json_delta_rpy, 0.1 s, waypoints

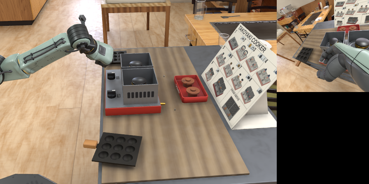R 510 15 159, -1 78 -62, 90 -26 -34, 37, tips 19 28 148, 31 84 150, 8 84 150, -14 48 80. Camera 95 -1100 719, 41 74 -53, 87 -49 0

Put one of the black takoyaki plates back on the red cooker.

{"arm": {"position": {"x": -0.2, "y": 24.7, "z": -11.4}, "rotation": {"roll": 6.2, "pitch": 3.2, "yaw": -6.1}, "thumb": {"thumb_x": 0.5, "thumb_y": 0.7, "thumb_z": 0.0}, "index": {"index_x": 0.1, "index_y": 0.2, "index_z": 0.0}, "middle": {"middle_x": 0.0, "middle_y": 0.2, "middle_z": 0.1}, "ring": {"ring_x": 0.0, "ring_y": 0.0, "ring_z": -1.1}}}
